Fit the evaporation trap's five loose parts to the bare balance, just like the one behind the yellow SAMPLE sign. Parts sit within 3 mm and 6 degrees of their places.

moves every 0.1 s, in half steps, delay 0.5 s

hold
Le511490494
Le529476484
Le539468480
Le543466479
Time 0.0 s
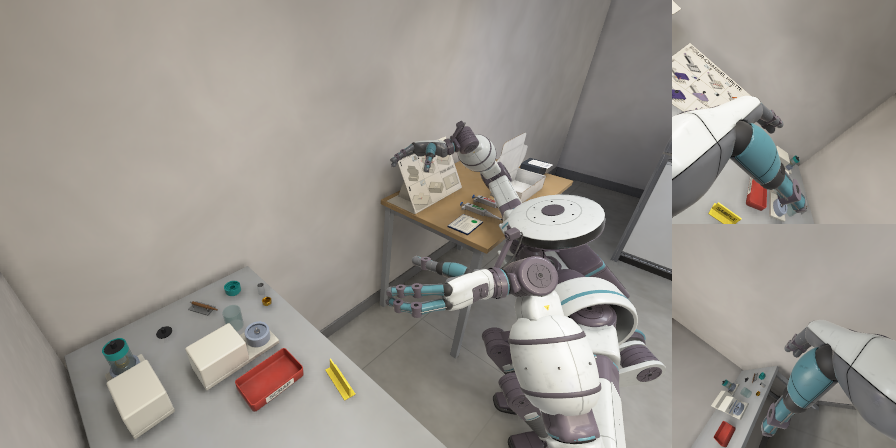C532 R567634570439534428425503566119t521486652i530630654m506630655e690688649 L533626396415515550551507586119t521513652i530370654m506370654e616705318

Le539468482
L500502498e538472484
Le525480491
hold
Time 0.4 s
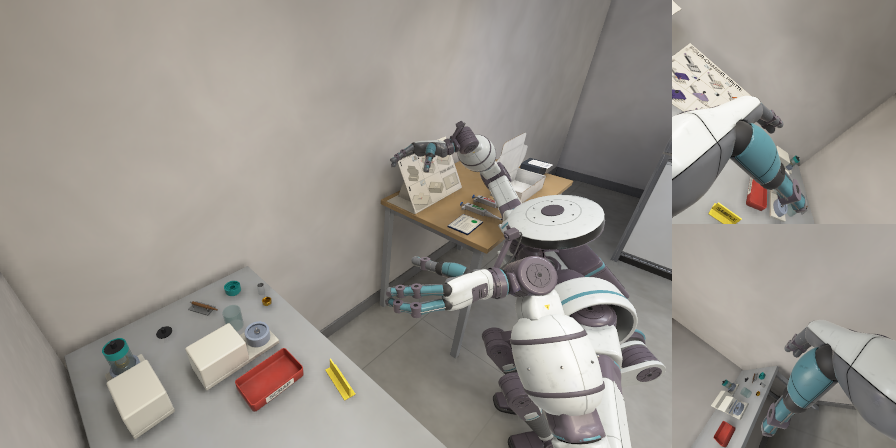C532 R567634570439534428425503566119t521486652i530630654m506630655e690688649 L532626396414515550551507586119t521513652i530370654m506370654e618703317

hold
hold
hold
hold
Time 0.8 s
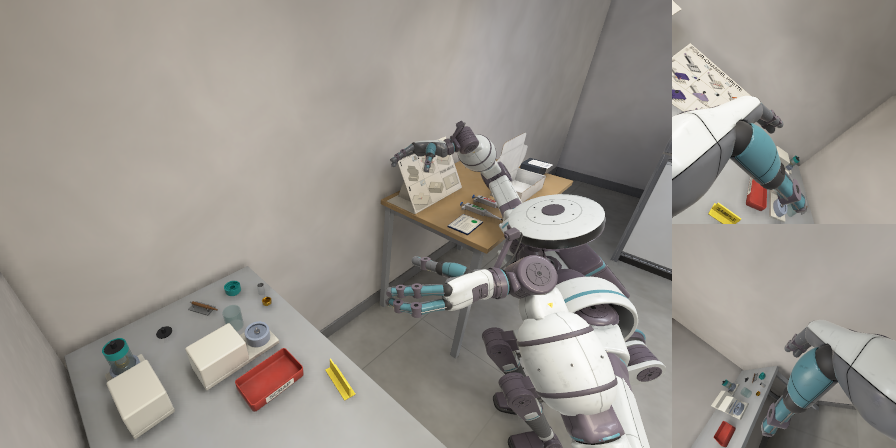C532 R567634570439534428425503566119t521486652i530630654m506630655e690687649 L532626396414515550551507586119t521513652i530370654m506370654e626696313

R500498500e506492499 L500498500
R500492500e510486498 L500492500e493502505
R502484500e514474497 L504482499e484502509
R504476499e516466497 L502476500e480496510
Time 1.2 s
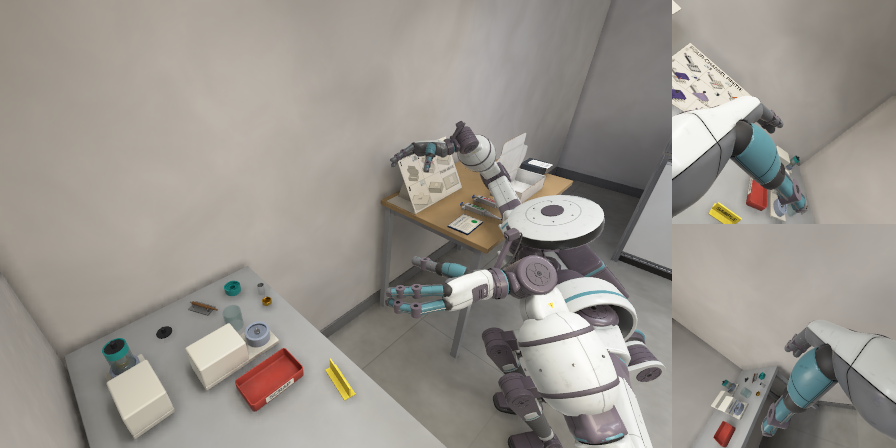C532 R567634570439534428425503566119t521486652i530630654m506630655e690688649 L532626396415515550551507586119t521513652i530370654m506370654e627695313

R502470500e514460497 L502468502e482486512
R502460500e506458501 L502460502e480482514
R502452502e508450500 L504452501e484474513
R502448502500500502500e500452502 L502448500e483472516
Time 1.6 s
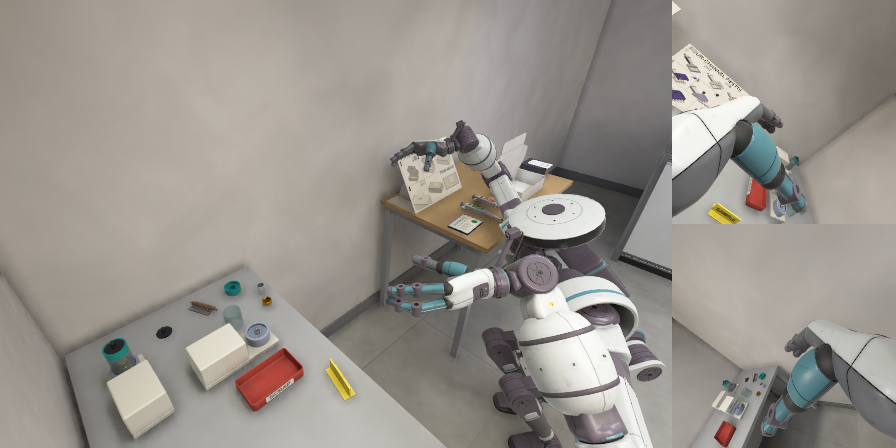C532 R567633570439533428425503566119t521486652i530630654m506630655e690687649 L533625396415515550551507586119t521513652i530370654m506370654e627695313

R502450500e500450502 L502448500500500502500e485468515
R500450498e502450502 L498450500e490468512
R500458498e504452499 L500456500e496466511
R502458500e504454501 L502458500e496466509
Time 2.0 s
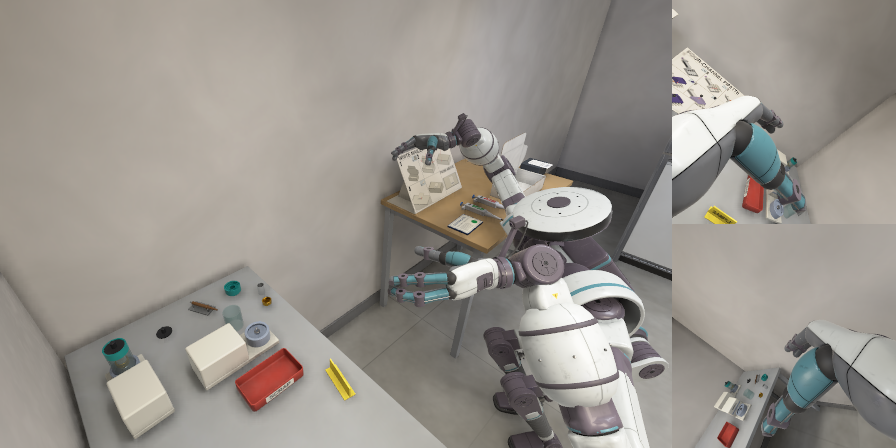C532 R567626569439533428425503566119t521486652i530630654m506630655e692679648 L533617396415515550551507586119t521513652i530370654m506370654e623693315

R502460500e504456501 L500462500e498468509
R500460500e500458500 L500460500e496468509
R498462500e498464500 L500462500e496470509
R498468500e500466500 L500466500e498474509
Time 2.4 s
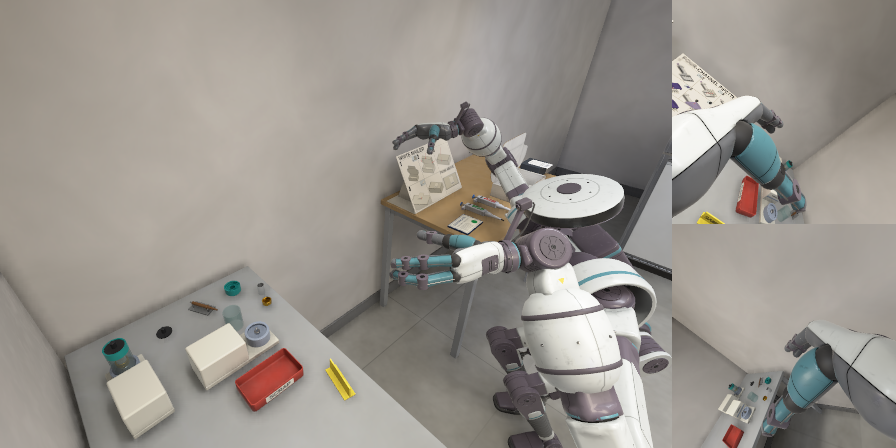C532 R568615570438533428425502566119t521486652i530630654m506630655e693669649 L534607396415514550551507586119t521513652i530370654m506370654e620686318

R500462500e498464500 L500462500e496470511
R502458500e498460500 L500460502e496468509
R500462500e498464500 L500462500e498468509
R500464500e494468501 L498464500e498470509
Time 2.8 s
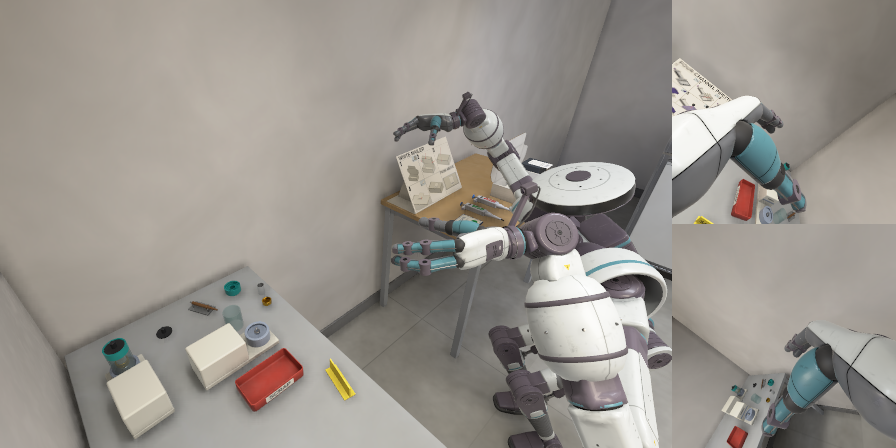C532 R568607569438533428425502566119t521486652i530630654m506630655e693660649 L534598396415514550551507586119t521513652i530370654m506370654e619680320

R498460500e496464501 L498460500e498468509
R498456500e490464500 L500456500e494466511
R500458500e488468500 L500456500e492468512
R500458500e486470501 L500458500e492468512
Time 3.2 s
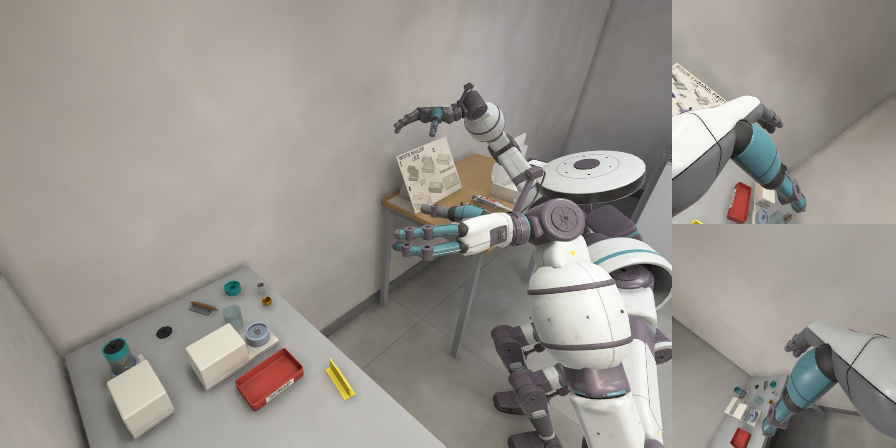C532 R568599570438533428425502566119t521486652i530630654m506630655e692653649 L534591396415514550551507586119t521513652i530370654m506370654e619674322

R500458500e488470500 L498460500e494468511
R498460500e488470500 L500460500e494468509
R500458500e488470500 L500458500e494468509
R500460500e486470501 L500460500e494468511
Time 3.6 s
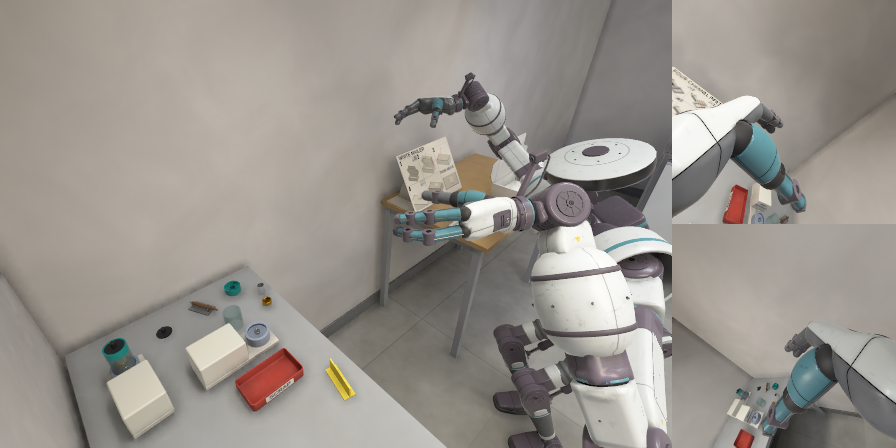C532 R568591570438533428425502566119t521486652i530630654m506630655e691646649 L534582396415514550551507586119t521513652i530370654m506370654e618667324

R500460500e488470500 L498460500e494468511
R498458500e485468499 L500458500e492466512
R498454500e477472498 L500454500e491466514
R500452500e479470498 L500454500e491466514
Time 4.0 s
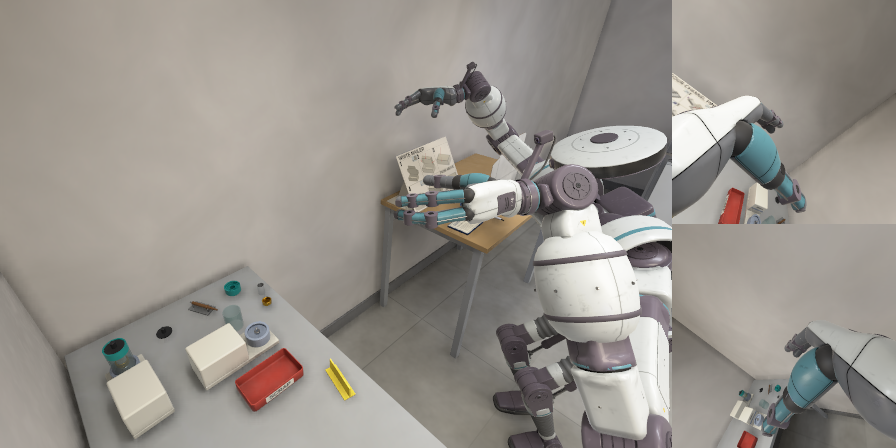C532 R568582570438533429425502566119t521486652i530630654m506630655e688640649 L534574396415514550551507586119t521513652i530370654m506370654e617661326

R500454500e481468498 L498450500e491464514
R500450498e483464497 L500450500e491462514
R500452500e489462498 L500454500e493464514
R500454500e489462498 L500454500e491464514
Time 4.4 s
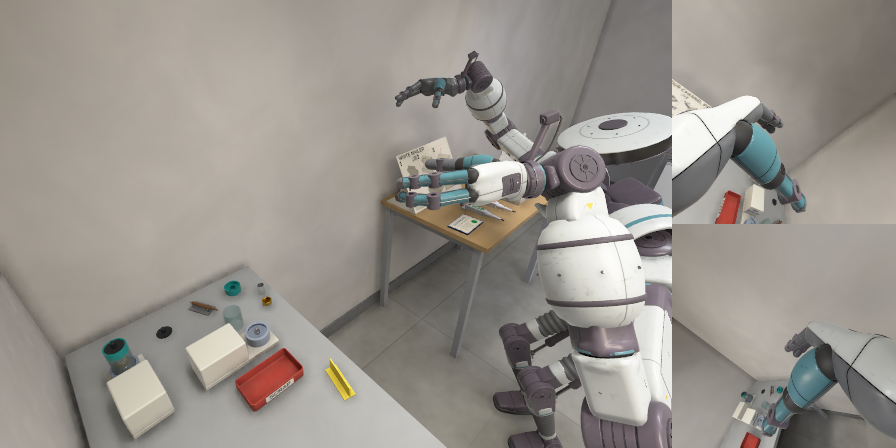C532 R567574570439533428425502566119t521486652i530630654m506630655e685634649 L534565396415514550551507586119t521513652i530370654m506370654e615654328

R500458500e489466498 L500458500e491468514
R500462500e491470498 L500462500e493472514
R500460500e491468498 L500460500e493472516
R500458500e493462497 L500456500e491468518
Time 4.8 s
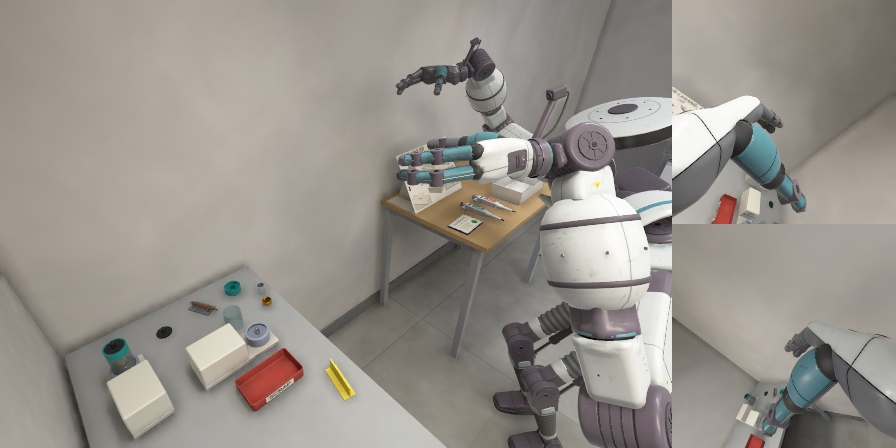C532 R567564570438533428425502566119t521486652i530630654m506630655e681627649 L533555396415514550551507586119t521513652i530370654m506370654e613647331

R500458500e495462497 L500458500e490472520
R500466500e506460499 L498466500e494478520
R498474500e520456500 L498474500e500482518
R498482500e516466501 L498482500e496492519
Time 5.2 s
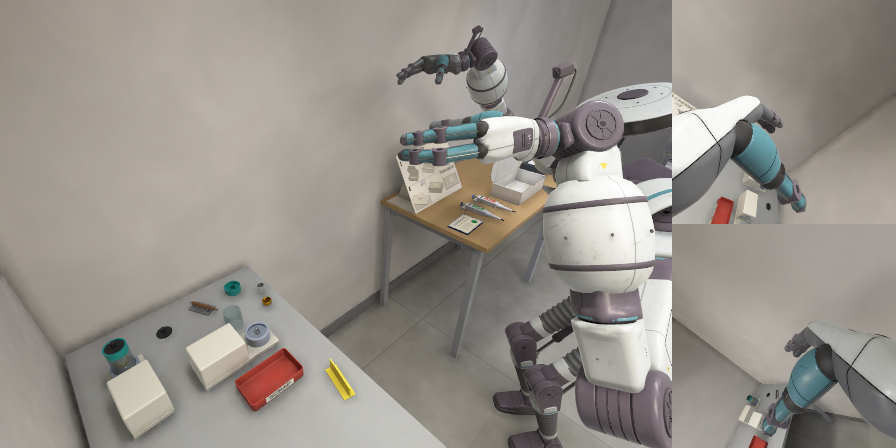C532 R567556570438533428425502566119t521486652i530630654m506630655e679621648 L533547396415514550551507586119t521513652i530370654m506370654e612640334

R498492500e502484500 L498492500e490502522
R496500501500500498500e491502498 L496502501500500498500e485508519
R496500501
hold
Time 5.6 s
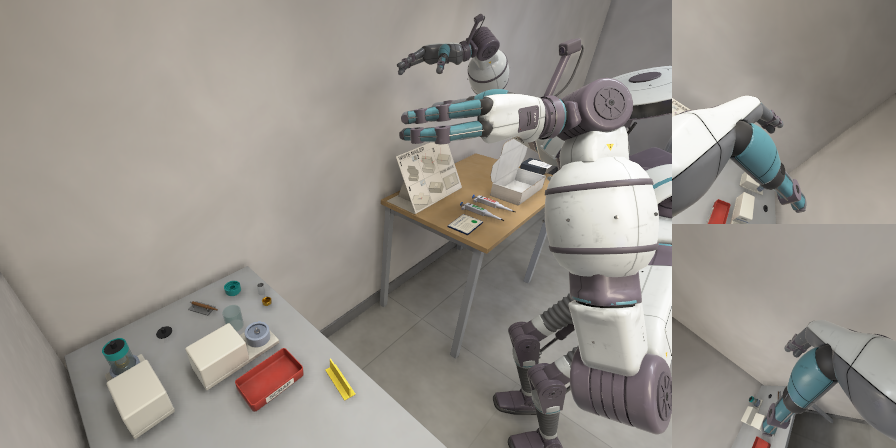C532 R567548570439533428425502566119t521486652i530630654m506630655e678613648 L533539396415514550551507586119t521513652i530370654m506370654e610635338

hold
hold
hold
R499498496
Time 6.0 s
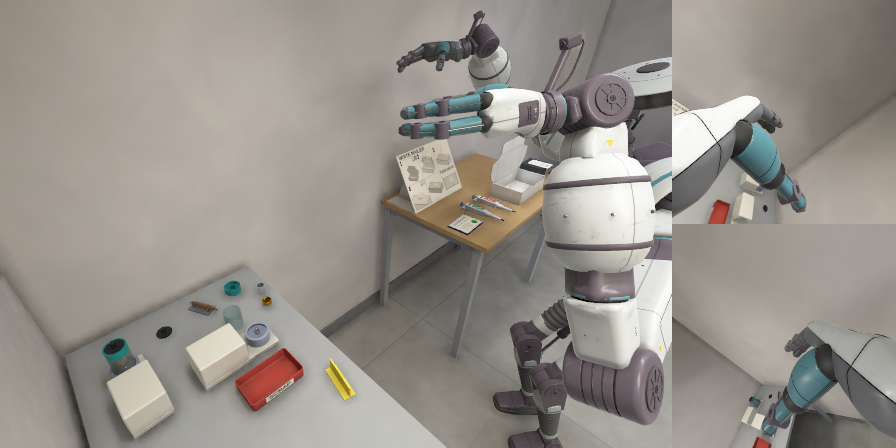C532 R567547570439534428425503566119t521486652i530630654m506630655e681609648 L533538396415515550551507586119t521513652i530370654m506370654e609635341

R496498491496498501500
R494498481490494500500
R493498473484490499500e489506498
R491498465477488498500e487510498
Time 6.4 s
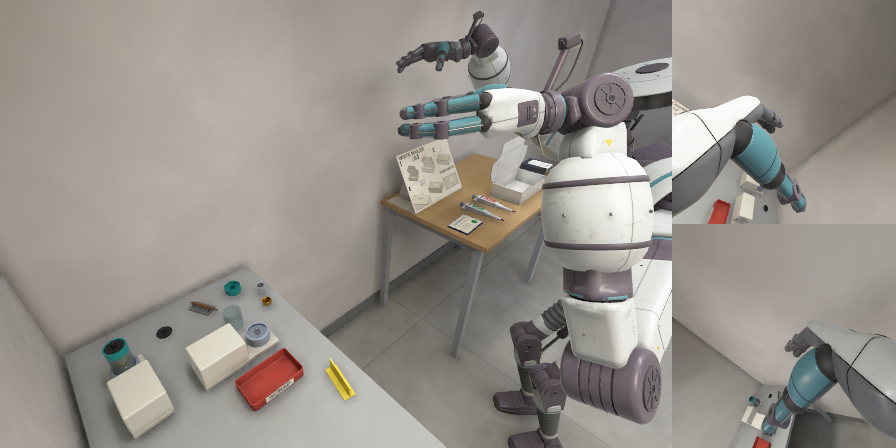C532 R567547570439533428425503566119t521486652i530630654m506630655e680609648 L533538396415515550551507586119t521513652i530370654m506370654e608635342

R489496457471486500500e485510497
R488496449467484496500e477514496
R489494443460482496500e475516495
R487492437456478494500e468520492
